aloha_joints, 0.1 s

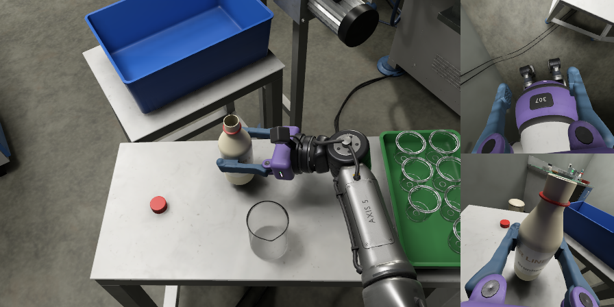R joints 26 51 -7 52 -53 67 -91, 593 -521 105, 71 67 -21, 69 -73 2, 57. L joints 113 6 -79 91 -67 102 -91, 375 -37 360, 0 0 -100, 0 -100 0, 100. Torso joints 132. Camera 171 -345 747, 53 -22 -82, -49 -86 -9
[1.969, 0.103, -1.384, 1.582, -1.163, 1.778, -1.581, 1.00, 0.458, 0.887, -0.123, 0.908, -0.927, 1.176, -1.581, 0.57, 0.132]

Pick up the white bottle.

[1.969, 0.104, -1.384, 1.582, -1.163, 1.778, -1.581, 1.00, 0.231, 0.965, 0.016, 1.149, -0.890, 1.002, -1.596, 0.51, 0.132]
